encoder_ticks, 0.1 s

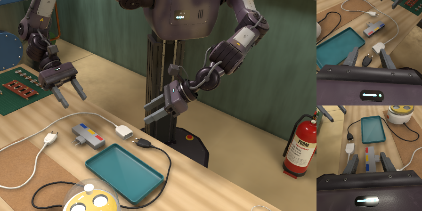R joints 149 45 116 108 71 17 -77, 389 -483 125, 72 41 -56, 50 -87 0, 56. L joints 77 -13 -72 40 -63 20 -146, 513 -275 126, -21 -77 -60, -96 27 0, 55. Torso joints 687. Camera 1228 -500 671, -78 28 -57, 30 95 5
3744,2558,3369,3273,2860,2237,1177,56,2921,1903,1227,2500,1329,2278,390,55,687

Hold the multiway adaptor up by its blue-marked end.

3748,2551,3364,3276,2864,2239,1181,56,2922,1906,1234,2507,1326,2272,394,55,665
